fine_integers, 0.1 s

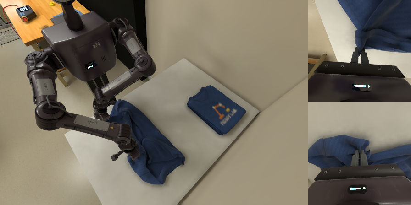R 590 -127 43, 9 0 -100, -100 -4 -9, 4. L 266 -160 33, -3 -29 -96, 100 1 -4, 6. Base. Camera 819 -166 942, -41 35 -84, 65 76 0
59035,-12711,4313,-22136,21366,-999,441,26639,-15970,3264,20664,20946,-3418,642,0,0,0

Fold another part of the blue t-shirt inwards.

59129,-13528,4449,-22177,21348,-1003,0,25194,-15689,3253,20735,21135,-3891,720,18,-6,2
